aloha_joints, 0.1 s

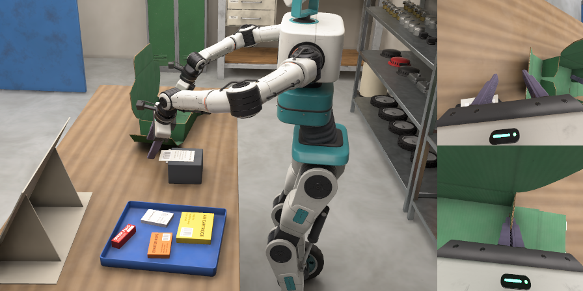R joints 72 35 -89 89 -128 66 -117, 602 -173 19, 45 -1 -89, -1 -100 0, 2. L joints 84 63 -100 99 -92 44 -124, 551 264 70, 40 -35 -85, 26 -85 47, 69. Torso joints 384. Base. Camera 58 1769 868, 15 -88 -45, -98 -18 2
[1.463, 1.106, -1.745, 1.727, -1.603, 0.760, -2.169, 0.54, 1.256, 0.609, -1.561, 1.548, -2.242, 1.156, -2.045, 0.02, 0.384, 0.000, 0.000, 0.000]

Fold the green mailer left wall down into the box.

[1.463, 1.089, -1.690, 1.702, -1.444, 0.785, -2.283, 0.55, 1.246, 0.605, -1.566, 1.542, -2.256, 1.146, -2.032, 0.00, 0.384, 0.000, 0.000, 0.000]
